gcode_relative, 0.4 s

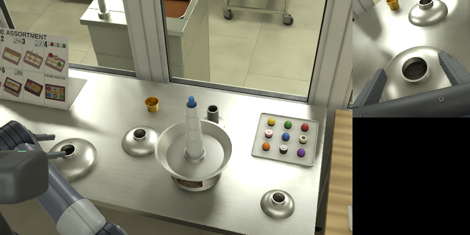R 622 -11 103, 6 -86 -50, -100 -7 0, 85. Base. Camera -531 40 1298, 63 -29 -72, -48 -87 -7

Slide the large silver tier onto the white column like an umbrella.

G91 G1 X0.6 Y-7.4 Z-10.4
